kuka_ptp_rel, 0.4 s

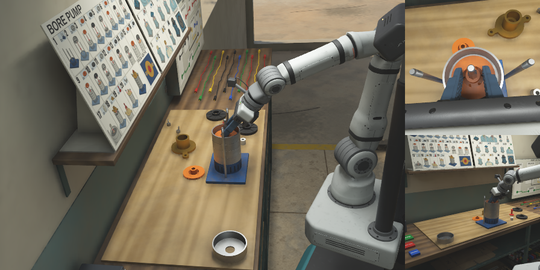R joints -39 -16 122 -19 36 -150, 421 239 164, 60 23 -77, 36 -93 0, 30. Torso joints 280. Base. Camera -178 1280 871, 48 -71 -51, -86 -51 -9

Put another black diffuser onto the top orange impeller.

PTP_REL {A1 -0.07, A2 -4.80, A3 -2.75, A4 3.45, A5 9.48, A6 -3.17}
